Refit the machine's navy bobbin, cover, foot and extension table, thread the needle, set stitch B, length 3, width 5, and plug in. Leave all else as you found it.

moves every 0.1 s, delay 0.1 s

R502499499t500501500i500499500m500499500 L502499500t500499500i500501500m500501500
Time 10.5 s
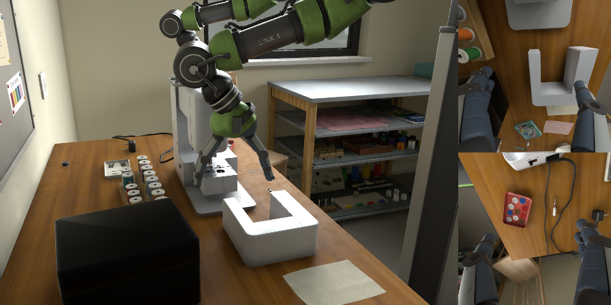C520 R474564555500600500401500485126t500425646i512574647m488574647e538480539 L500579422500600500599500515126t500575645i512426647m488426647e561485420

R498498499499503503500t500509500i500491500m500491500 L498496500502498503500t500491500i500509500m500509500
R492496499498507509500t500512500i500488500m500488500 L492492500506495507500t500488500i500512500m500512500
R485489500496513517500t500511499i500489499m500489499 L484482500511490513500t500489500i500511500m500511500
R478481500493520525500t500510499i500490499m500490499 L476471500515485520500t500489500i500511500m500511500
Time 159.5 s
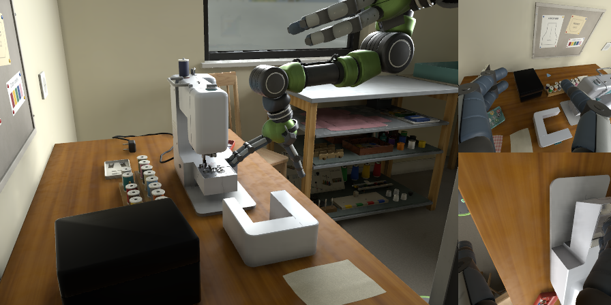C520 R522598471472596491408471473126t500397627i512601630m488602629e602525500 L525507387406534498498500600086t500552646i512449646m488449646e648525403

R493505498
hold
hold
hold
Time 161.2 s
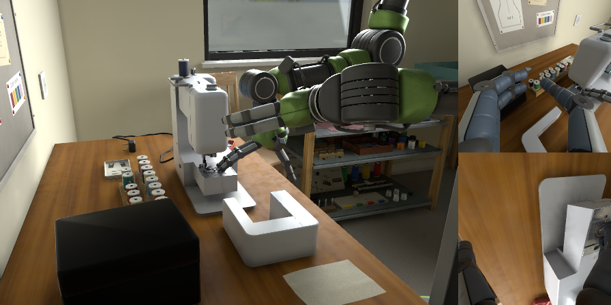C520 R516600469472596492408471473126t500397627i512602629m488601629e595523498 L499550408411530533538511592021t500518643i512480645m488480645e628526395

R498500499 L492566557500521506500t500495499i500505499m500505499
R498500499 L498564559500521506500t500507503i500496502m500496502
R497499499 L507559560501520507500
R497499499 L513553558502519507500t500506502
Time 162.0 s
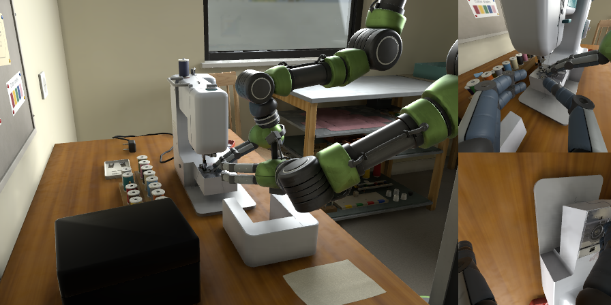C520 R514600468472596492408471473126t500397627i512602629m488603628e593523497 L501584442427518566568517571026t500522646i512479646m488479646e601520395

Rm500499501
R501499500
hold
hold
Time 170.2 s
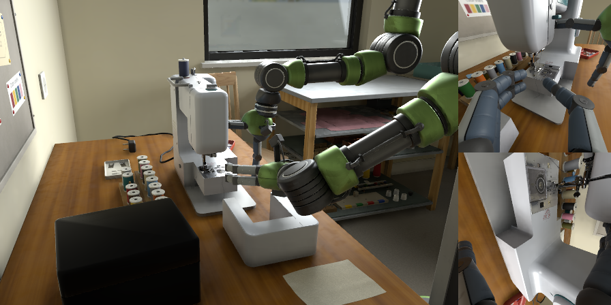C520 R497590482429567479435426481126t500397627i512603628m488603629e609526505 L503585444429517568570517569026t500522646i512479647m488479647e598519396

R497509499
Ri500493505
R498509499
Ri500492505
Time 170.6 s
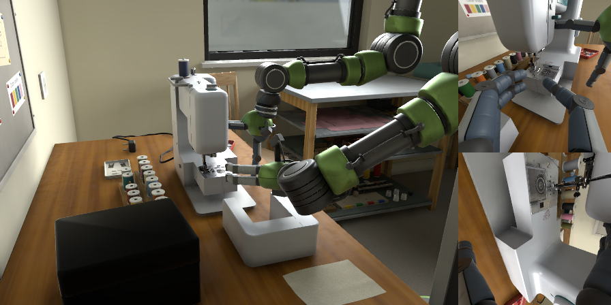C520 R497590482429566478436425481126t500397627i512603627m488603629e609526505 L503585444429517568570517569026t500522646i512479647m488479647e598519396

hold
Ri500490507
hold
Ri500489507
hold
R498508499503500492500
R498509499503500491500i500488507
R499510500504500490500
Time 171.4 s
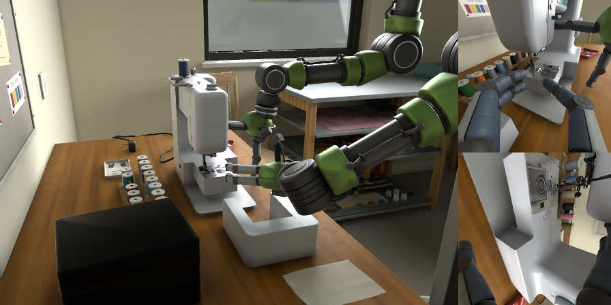C520 R497590482429566478436425481126t500397627i512604627m488603629e609526505 L503585444429517568570517569026t500522646i512479647m488479647e598519396

R499510500504501489500i500488508
R499511499504501488500i500487508
R498512499504501488500
R498513499504500488500
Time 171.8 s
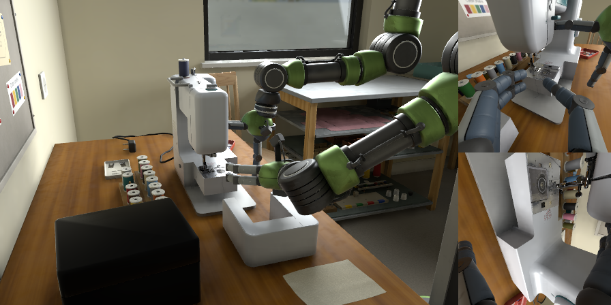C520 R498590482430568479434427481126t500397627i512604627m488603629e608526504 L503585444429517568570517569026t500522646i512479647m488479647e598519396

R498514500505500487500i500486509
Ri500485509
Ri500484510 L498501500
hold
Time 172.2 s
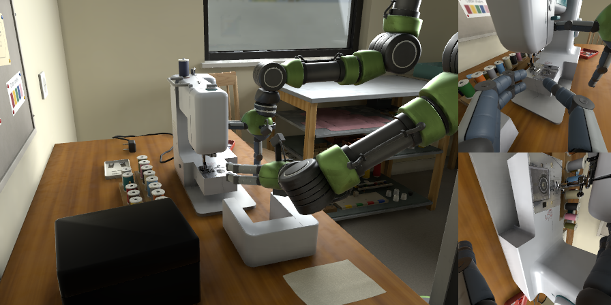C520 R498590482432570479433428480126t500397627i512605626m488603629e608526504 L503585444429517568570517569026t500522646i512479647m488479647e598519396

hold
R497512499
R498510499504501490500i500483511
R501505500503501492500
R504500501503501493500
R509499503
R513499504
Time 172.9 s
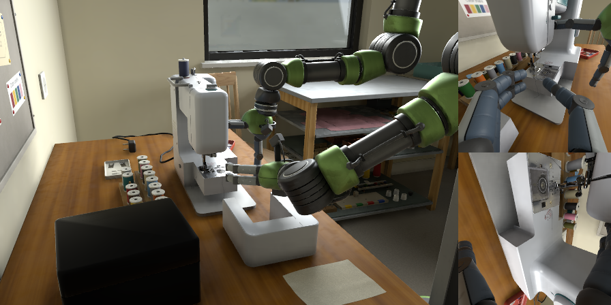C520 R498590482432570479433428480126t500397627i512603628m488603629e608526504 L503585444429517568570517569026t500522646i512479647m488479647e598519396

R516504505504500489500
R514507504505500487500
R505507501504500487500i500503499
R496506498503500491500i500511494
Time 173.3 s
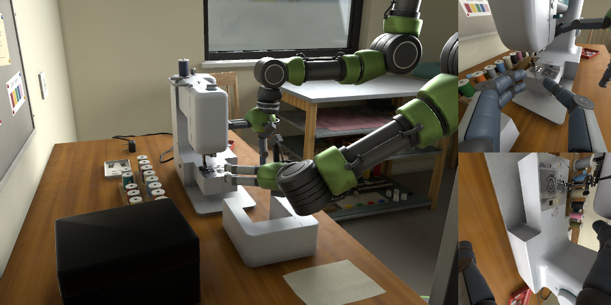C520 R502590483436574481429433479126t500397627i512591635m488603629e609526505 L502585444429518568570517569026t500522646i512479647m488479647e598519396

R489504496i500511493
R486502495
R489501496
hold
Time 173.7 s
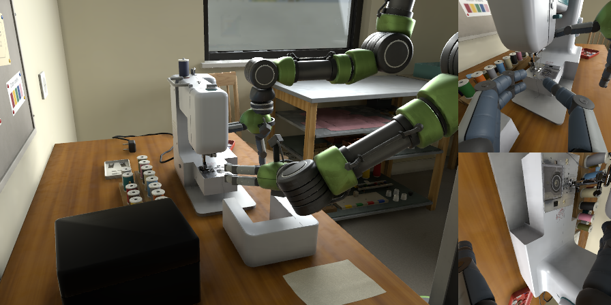C520 R500592483443581483423441477126t500397627i512601630m488603629e603525503 L503585444429518568570517569026t500522646i512479647m488479647e599519396

Ri500501499
hold
R501499500
hold
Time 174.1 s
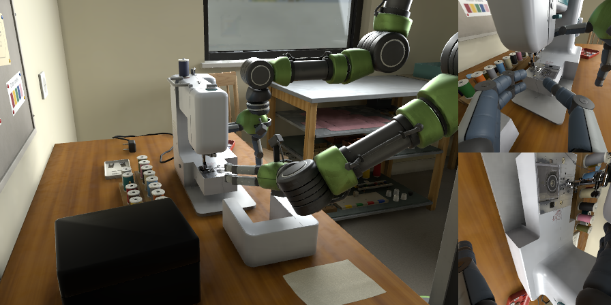C520 R498592482444581483423441477126t500397627i512601629m488603629e600525503 L503585444429518568570517569026t500522646i512479647m488479647e599519396

hold
R501498500
R501496500
R501494500
R501493500
R502493500
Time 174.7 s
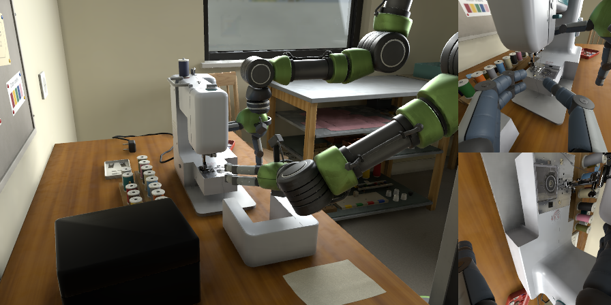C520 R498591482444581483423441477126t500397627i512601629m488603629e601525503 L503585444429518568570517569026t500522646i512479647m488479647e599519396

R503492501500500500500
R503492501i500504497
R504492501i500505496
R503492501i500506495
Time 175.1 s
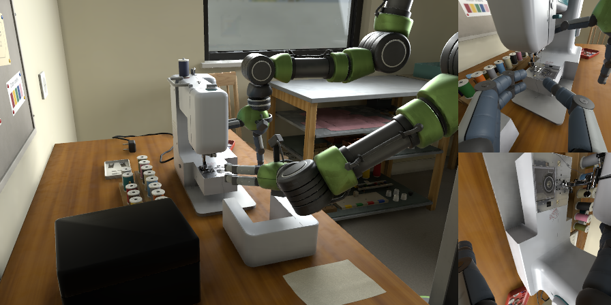C520 R499590482444581483422442477126t500397627i512599632m488603629e601525503 L503585444429518568570517569026t500522646i512479647m488479647e599519396

R503493501i500506495
R504494501i500505495
R504495501
R504495501
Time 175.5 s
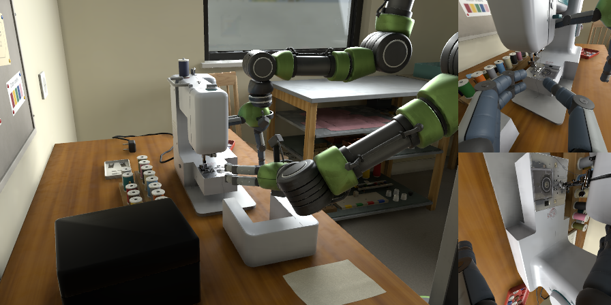C520 R500587483444581483422441477126t500397627i512603628m488603629e602525503 L503585444429518568570517569026t500522646i512479647m488479647e599519396

R504495501i500501499
R504494501i500501500
R503493501
R503493500
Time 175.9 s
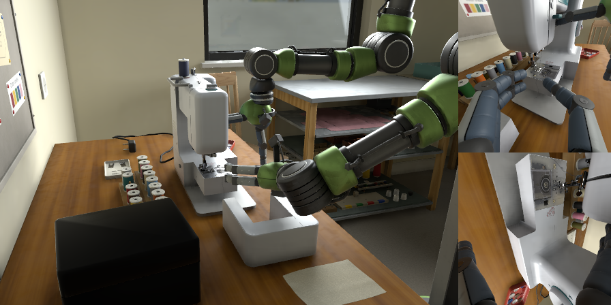C520 R501586483444581483422441477126t500397627i512604628m488603629e603525503 L503585444429518568570517569026t500522646i512479647m488479647e599519396

R503493500i500499501
R503494500i500499500
R502494500
R502494500
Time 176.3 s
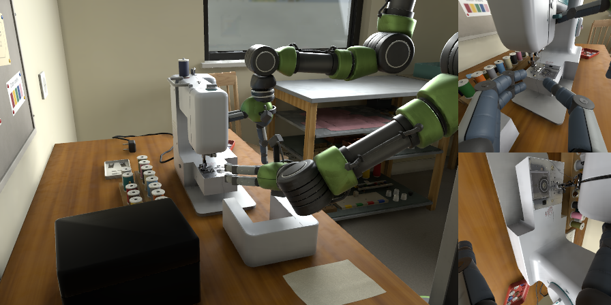C520 R501584483444581483422442477126t500397627i512600631m488603629e604526504 L503585444429518568570517569026t500522646i512479647m488479647e599519396

R501494500i500503497
R501495500i500505495
Ri500507494
Ri500509492
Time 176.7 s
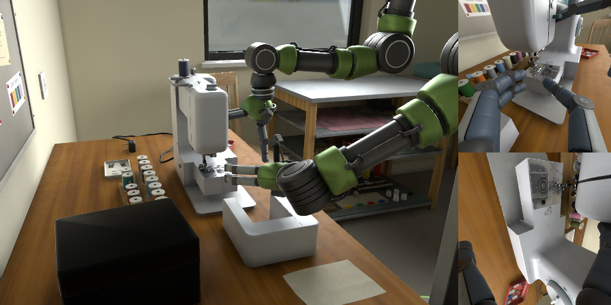C520 R502583483444581484422442477126t500397627i512596633m488603629e604526504 L503585444429518568570517569026t500522646i512479647m488479647e599519396

Ri500510491
Ri500511490
Ri500513489
R501498500i500514488 L501499500
R503502501i500514487 L499499502
R506506502i500514487 L496500504
R514508504i500515486 L494500507
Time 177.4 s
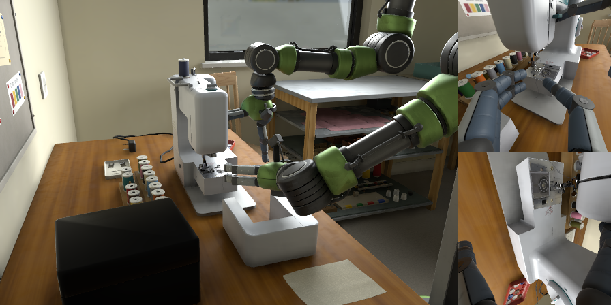C520 R502583483445582484422442476126t500397627i512598632m488603629e604526504 L502585444429518568570517569026t500522646i512479647m488479647e598519396

R523508506500500499500 L492500508500500501500
R529514506502497493500 L492500509
R530521505505493486500i500504494 L492500508
R522528500507489481500i500495505 L494499506
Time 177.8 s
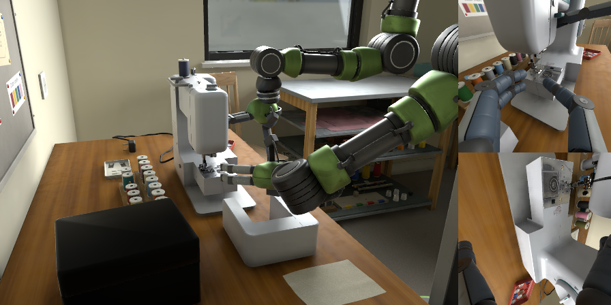C520 R507586484446583484421444476126t500397627i512611621m488603629e608526504 L500586446428517568570517569026t500522646i512479647m488479647e594517397

R511530496508488480500i500492508
R498526493507489483500
R490519492505491488500
R490511494503494493500i500501498
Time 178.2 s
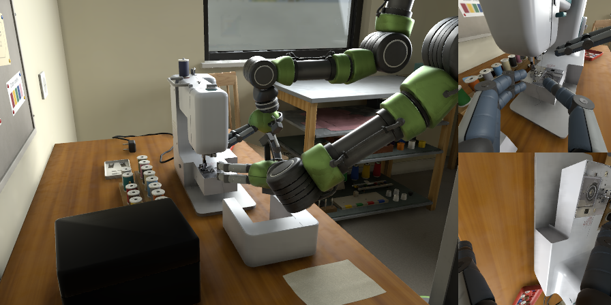C520 R512596484465592485415462463126t500397627i512601631m488603629e600525503 L498586448428517568570517569026t500522646i512479647m488479647e591516397

Ri500503497
hold
hold
hold
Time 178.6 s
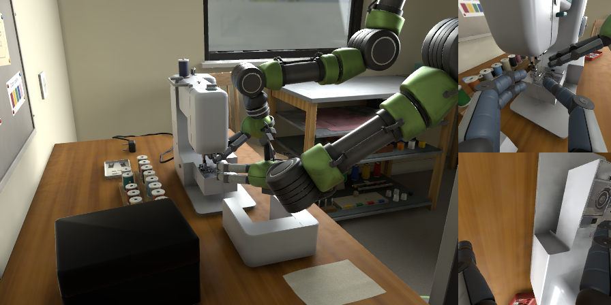C520 R509598483471595486415468458126t500397627i512599633m488603629e593523501 L498586448428517568570517569026t500522646i512479647m488479647e591516397

hold
L501499500
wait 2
R505498501500501501500 L499499504501498498500t500508500i500492500m500492500
R510496503499503502500 L497498507502496496500t500514500i500486500m500486500
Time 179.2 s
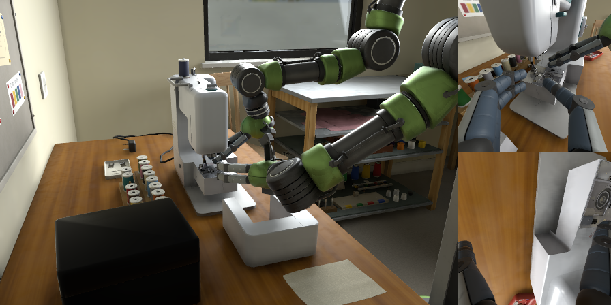C520 R509599482472595486415468457126t500397627i512599633m488603629e593523501 L498586448428517568570517569026t500522646i512479647m488479647e591516397

R516494506498505504500 L495497509502495494500t500512500i500488500m500488500
R520491509497507506500 L495497510502494493500
R520487510495508511500 L495497511503494493500
R517482510494509515500 L495497511503493493500
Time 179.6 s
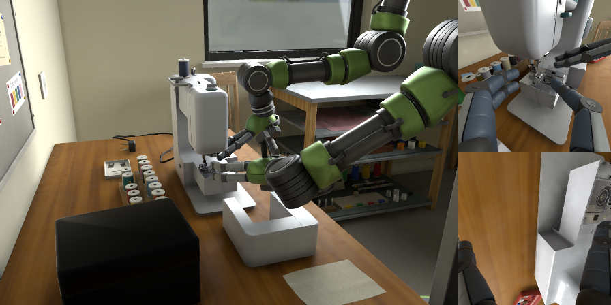C520 R513597484468594486415465462126t500397627i512599633m488603629e599525502 L497585450426520565567512573051t500535646i512467647m488467647e592516398

R509479507493508519500 L493497511504492493500
R500476504492507521500 L493497512505491492500
R494477501493505521500 L492497512506489492500
R492479500493504519500 L492498512507489491500
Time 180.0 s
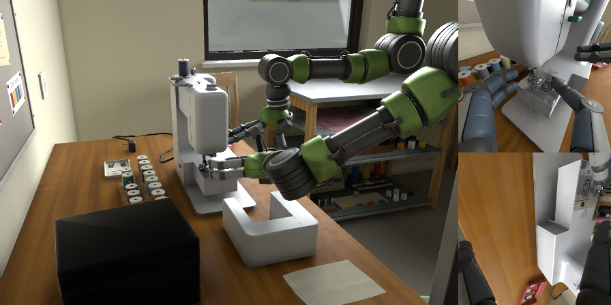C520 R516591486451585483420448472126t500397627i512599633m488603629e614526505 L494585453423523560562504578053t500535646i512466647m488466647e594517400

R493483500495503516500 L491498512507488492500
R495486500496502513500 L491498512508488492500
R497491500 L492498513508486493500
R498495499498501505500 L493498514508484493500
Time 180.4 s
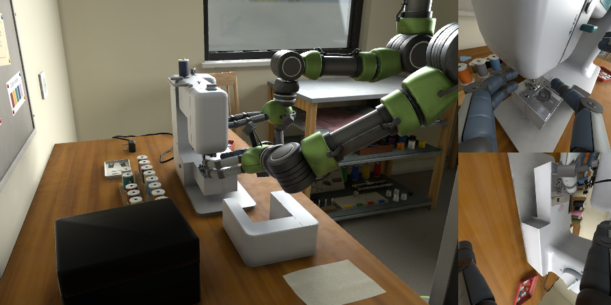C520 R513585486435574480430432478126t500397627i512599633m488603629e622526507 L491584457419527552552493585053t500535646i512466647m488466647e595518403

R500498499 L494499513508483494500
L494499512508482495500
R501499500500500500500 L495499510508482496500
L496499508507483497500
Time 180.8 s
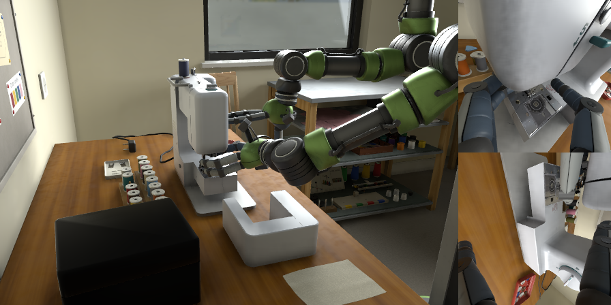C520 R512584486432571480432429480126t500397627i512599633m488603629e623526507 L488584461413529539535482592053t500535646i512466647m488466647e597518406

L497500505505485498500
L498500504504487499500
L500500502503491499500
hold
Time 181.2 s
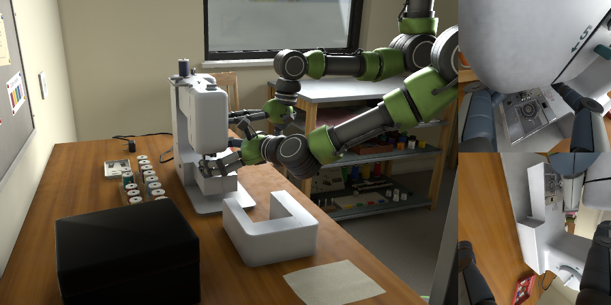C520 R512584486432571480432429480126t500397627i512599633m488603629e623526507 L487584463408529527520476595053t500535646i512466647m488466647e599519409

L501499500
hold
hold
hold
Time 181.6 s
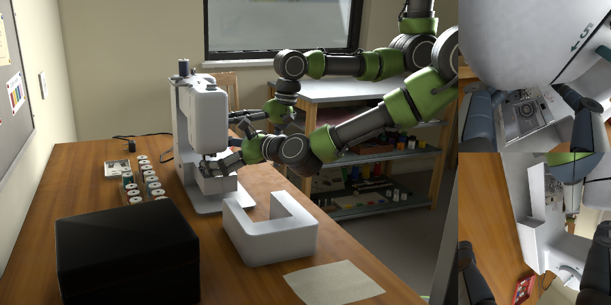C520 R512584486432571480432429480126t500397627i512599633m488603629e623526507 L487585463407529522514474595053t500535646i512466647m488466647e599519410

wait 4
L501498499
hold
hold
hold
L500500500
L500500501
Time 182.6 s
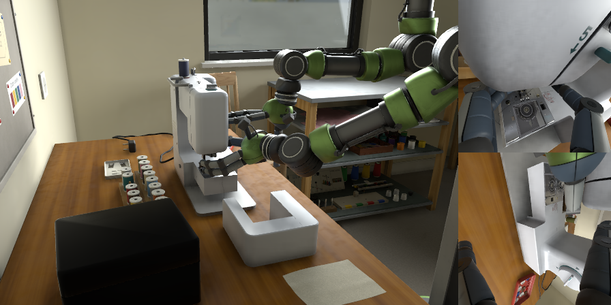C520 R512584486432571480432429480126t500397627i512599633m488603629e623526507 L487584463407529522514474595053t500535646i512466647m488466647e600519410

L499501502
L499501503
L500501503
L500500503
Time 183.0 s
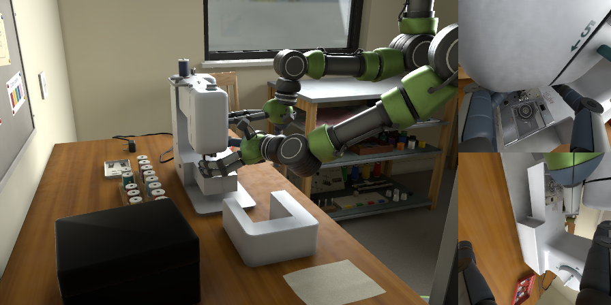C520 R512584486432571480432429480126t500397627i512599633m488603629e623526507 L486585464407529522514474595053t500535646i512466647m488466647e598518411

hold
hold
hold
hold
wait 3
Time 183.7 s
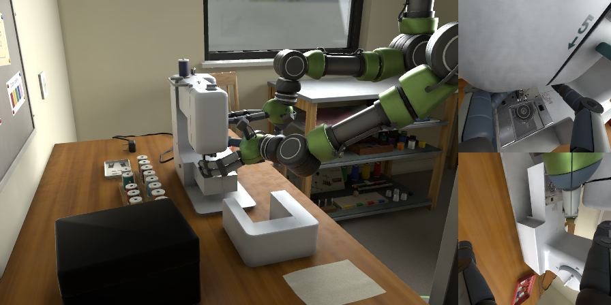C520 R512584486432571480432429480126t500397627i512599633m488603629e623526507 L486585464407529522514474595053t500535646i512466647m488466647e597518411

L502499500
hold
hold
hold
hold
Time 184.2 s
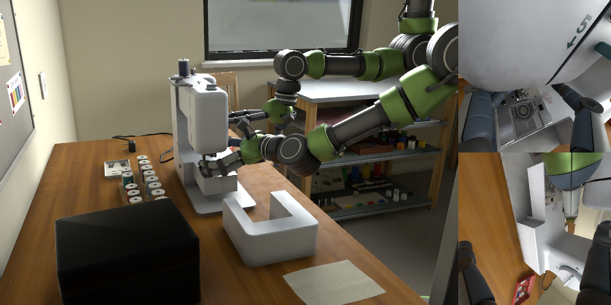C520 R512584486432571480432429480126t500397627i512599633m488603629e623526507 L486585464407529522514474595053t500535646i512466647m488466647e597518411

hold
hold
hold
hold
L502499500
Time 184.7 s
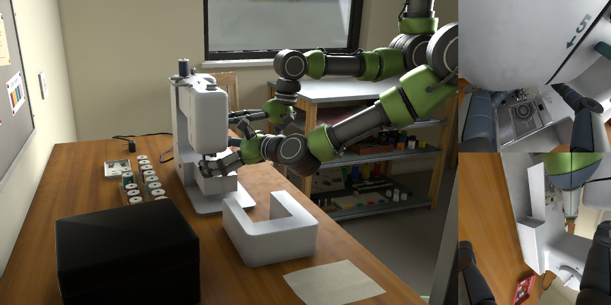C520 R512584486432571480432429480126t500397627i512599632m488603629e623526507 L486585464407529522514474595053t500535646i512466647m488466647e597518411

L502499501
hold
hold
hold
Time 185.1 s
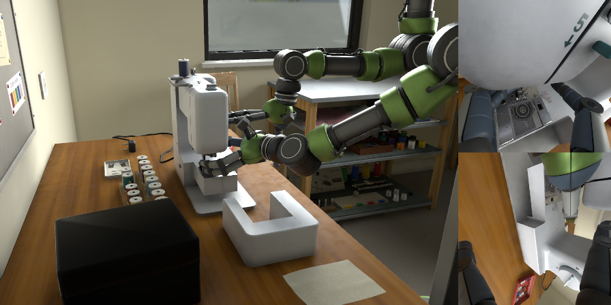C520 R512584486432571480432429480126t500397627i512599632m488603629e623526507 L486585465407529522514474595053t500535646i512466647m488465647e598518411

hold
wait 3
R492499497 L502498497500501501500m500501500
R483499494 L503497494
R476499492 L503497493499503501500
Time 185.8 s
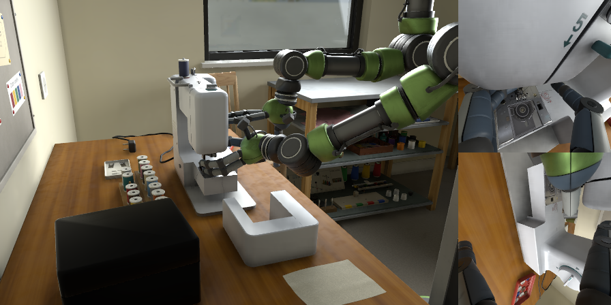C520 R512584486432571480432429480126t500397627i512599632m488603629e623526507 L486585465407529522514474595053t500535646i512466647m488465647e598518411

R474499491 L503498493498506501500
R478500492 L504498493496512502500
R483500494 L506499492494517502500
R490502497 L508499489492522504500
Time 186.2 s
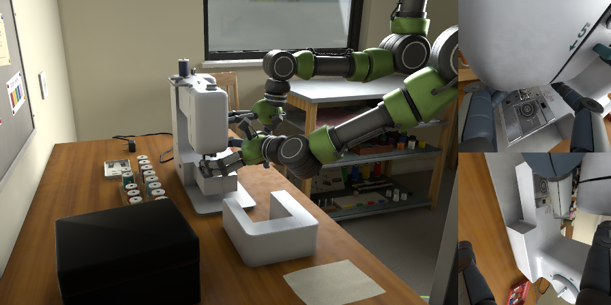C520 R504584484432571480432429480126t500397627i512599632m488603629e615526506 L487584463408528527520476595053t500535646i512466647m488466647e599519409

R496505498 L510499485489524506500
R496506498i500507493 L513501482486524510500
R497508498i500507493 L514504481484522513500
R498508499i500506493 L513505484485518515500
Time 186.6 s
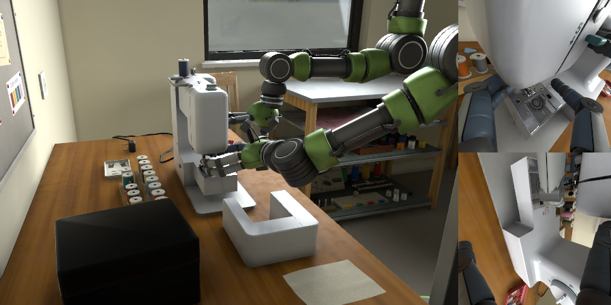C520 R502585483432570479433429480126t500397627i512601631m488603629e613526505 L490584459415527545543487589053t500535646i512466647m488466647e596518405

R499506499i500504493 L512505488487514515500
R501501500i500503494 L508503492491509511500
R502495500i500502494
R501490500i500504493
